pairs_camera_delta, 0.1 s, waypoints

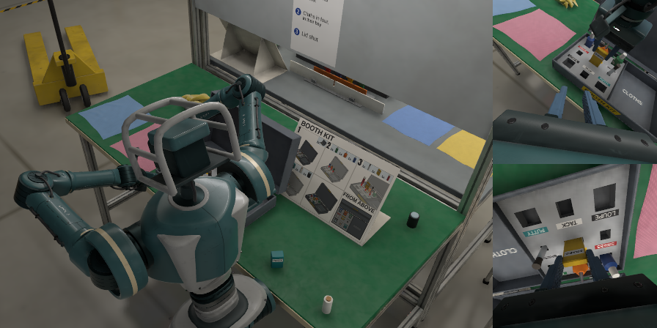R -190 -9 1851, 14 65 75, -70 -47 54, 43. L -324 52 1698, 26 6 96, 95 17 -27, 30. Base. Camera 2094, 1 -76 -65

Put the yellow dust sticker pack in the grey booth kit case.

R: position x=+0 y=+2 z=+2 rotation rx=+0.0 ry=+0.4 rz=+0.3 grip=-3 | L: position x=-1 y=+0 z=-1 rotation rx=+0.3 ry=-0.3 rz=-0.2 | base forward=+0 left=+0 turn_left=+0.0
